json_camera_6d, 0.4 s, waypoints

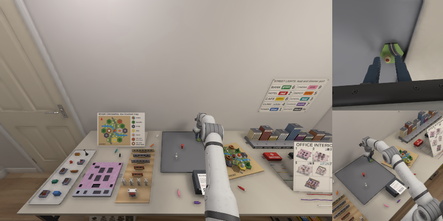R 297 249 1024, 0 87 50, 96 -14 25, 27. Base. Camera 770, 0 -87 -50
{"arm": {"position": [0.297, 0.249, 1.024], "rotation": [-0.285, -0.477, 0.832, 0.959, -0.144, 0.245], "gripper": 0.027}, "base": [0.000, 0.000, 0.000]}

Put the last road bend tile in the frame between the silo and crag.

{"arm": {"position": [0.297, 0.263, 1.032], "rotation": [-0.284, -0.477, 0.832, 0.959, -0.145, 0.244], "gripper": 0.027}, "base": [0.000, 0.000, 0.000]}
